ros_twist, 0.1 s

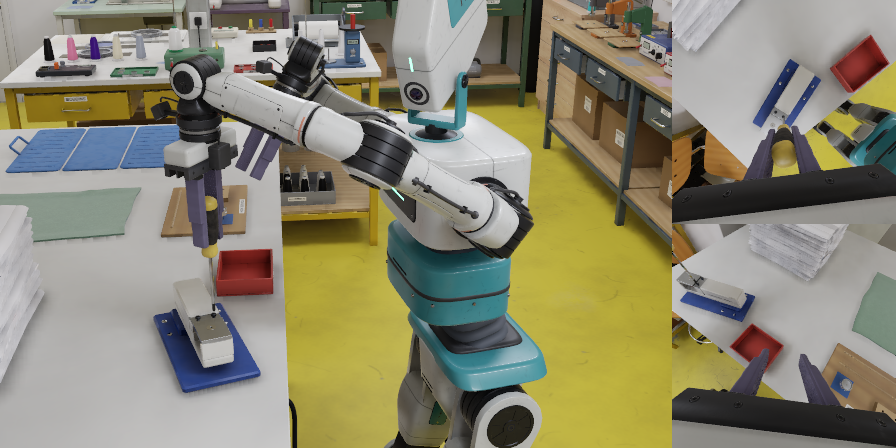R 389 -216 201, 52 16 -84, 29 -96 0, 55. L 521 158 227, 0 0 -100, -69 -73 0, 29. Base. Camera 646 1449 791, -23 -89 -39, -97 26 -1

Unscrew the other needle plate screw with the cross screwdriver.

right_twist: {linear: {x: 0.000, y: 0.000, z: 0.000}, angular: {x: 0.00, y: 0.00, z: 0.00}}
right_gripper: {position: 0.055}
left_twist: {linear: {x: 0.000, y: 0.000, z: 0.000}, angular: {x: 0.01, y: 0.00, z: -2.14}}
left_gripper: {position: 0.010}
cmd_vel: {linear: {x: 0.000, y: 0.000}, angular: {z: 0.00}}
